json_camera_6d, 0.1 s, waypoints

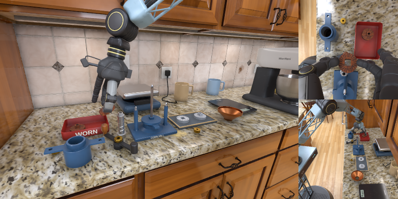R -159 27 525, -26 95 19, -37 -28 88, 46, tips 0 -36 161, 30 95 176, 0 33 162, -30 95 176. Camera 1234, 2 -95 -31
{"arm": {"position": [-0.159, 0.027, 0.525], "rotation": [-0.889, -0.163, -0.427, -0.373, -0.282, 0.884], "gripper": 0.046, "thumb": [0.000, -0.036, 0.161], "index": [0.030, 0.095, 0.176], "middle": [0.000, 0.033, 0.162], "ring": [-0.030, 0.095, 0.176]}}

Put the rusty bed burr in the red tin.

{"arm": {"position": [-0.182, 0.033, 0.544], "rotation": [-0.900, -0.107, -0.422, -0.375, -0.300, 0.877], "gripper": 0.033, "thumb": [0.000, -0.014, 0.148], "index": [0.030, 0.095, 0.177], "middle": [0.000, -0.001, 0.144], "ring": [-0.030, 0.094, 0.176]}}
